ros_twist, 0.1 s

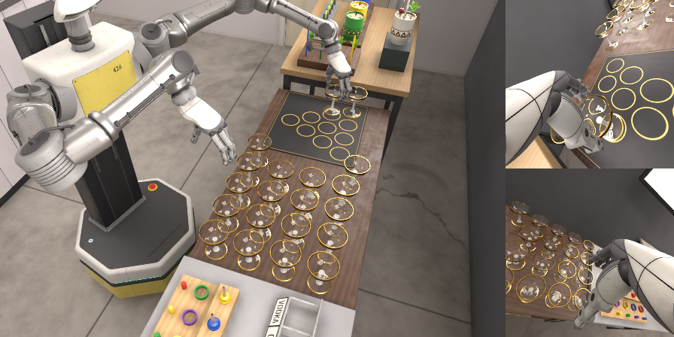R 562 -21 324, 0 0 -100, 100 0 0, 104, tips 9 -10 133, 25 112 135, 7 113 135, -11 113 131. L 608 670 124, 0 1 -100, -91 41 0, 79, tips 11 -2 134, 26 -97 135, 7 -98 135, -11 -47 60. Base. Camera 1093 -597 1043, -40 57 -72, 82 57 0

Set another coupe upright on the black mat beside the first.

right_twist: {linear: {x: 0.000, y: 0.000, z: 0.000}, angular: {x: 0.00, y: 0.00, z: 0.00}}
right_gripper: {position: 0.104}
right_thumb: {thumb_x: 0.000, thumb_y: 0.000, thumb_z: 0.000}
right_index: {index_x: 0.000, index_y: 0.000, index_z: 0.000}
right_middle: {middle_x: 0.000, middle_y: 0.000, middle_z: 0.000}
right_ring: {ring_x: 0.000, ring_y: 0.000, ring_z: 0.000}
left_twist: {linear: {x: 0.005, y: 0.002, z: -0.015}, angular: {x: -0.01, y: 0.00, z: 0.04}}
left_gripper: {position: 0.064}
left_thumb: {thumb_x: 0.000, thumb_y: 0.000, thumb_z: 0.000}
left_index: {index_x: 0.000, index_y: 0.000, index_z: 0.000}
left_middle: {middle_x: 0.000, middle_y: 0.000, middle_z: 0.000}
left_ring: {ring_x: 0.000, ring_y: 0.000, ring_z: 0.000}
cmd_vel: {linear: {x: 0.000, y: 0.000}, angular: {z: 0.00}}
